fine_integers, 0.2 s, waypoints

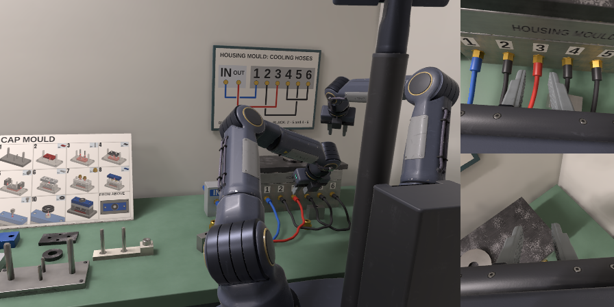R 629 -335 289, 58 -41 -71, -57 -82 0, 38. L 553 -169 99, 68 -1 -73, -1 -100 0, 31. Base. Camera -525 389 526, 93 -26 -25, -26 -97 4
62906,-33477,28930,25817,-8135,10645,3812,55268,-16861,9892,29169,-116,11482,3053,0,0,0

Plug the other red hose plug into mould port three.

62890,-33456,28950,25814,-8133,10648,3812,52914,-15681,12909,29184,-113,11475,4253,-4,-1,0
